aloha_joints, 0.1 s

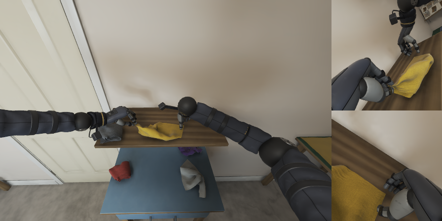R joints 67 23 -69 89 -146 86 -113, 638 -85 1157, 1 0 -100, 99 -16 1, 40, tips 15 19 124, 21 74 125, 4 75 125, -12 75 121, -28 77 109. L joints 109 50 -139 96 55 22 38, 603 158 1199, 33 -46 -82, -48 67 -57, 0, tips 15 -37 125, 22 -51 126, 4 -50 126, -12 -47 121, -28 -49 109. Torso joints 914. Base. Head 0 38. Camera 136 -1 1639, 79 0 -62, 0 -100 0
[1.906, 0.865, -2.434, 1.678, 0.964, 0.392, 0.665, 0.00, 0.015, -0.037, 0.125, 0.022, -0.051, 0.126, 0.004, -0.050, 0.126, -0.012, -0.047, 0.121, -0.028, -0.049, 0.109, 1.174, 0.403, -1.201, 1.548, -2.555, 1.500, -1.973, 0.42, 0.015, 0.019, 0.124, 0.021, 0.074, 0.125, 0.004, 0.075, 0.125, -0.012, 0.075, 0.121, -0.028, 0.077, 0.109, 0.914, 0.000, 0.000, 0.000, -0.002, 0.664]

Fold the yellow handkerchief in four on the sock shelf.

[1.906, 0.865, -2.434, 1.678, 0.964, 0.391, 0.664, 0.00, 0.016, -0.052, 0.120, 0.020, -0.042, 0.123, 0.004, -0.045, 0.124, -0.012, -0.047, 0.121, -0.028, -0.049, 0.109, 1.162, 0.404, -1.211, 1.542, -2.565, 1.483, -1.968, 0.42, 0.015, 0.019, 0.124, 0.021, 0.074, 0.125, 0.004, 0.075, 0.125, -0.012, 0.075, 0.121, -0.027, 0.077, 0.109, 0.914, 0.000, 0.000, 0.000, 0.000, 0.663]
